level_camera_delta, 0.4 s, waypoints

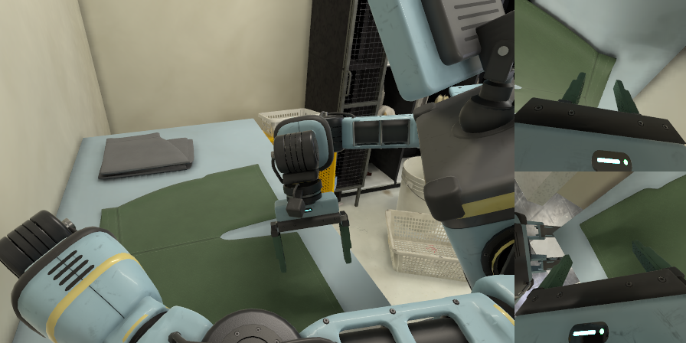R 106 472 460, 18 92 -35, -98 19 -1, 110. L -293 493 380, -9 94 33, -97 -1 -25, 52. Base. Camera 573, 0 52 86, 100 0 0

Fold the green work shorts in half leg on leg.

R533525427521469525500 L500500500 B500500500
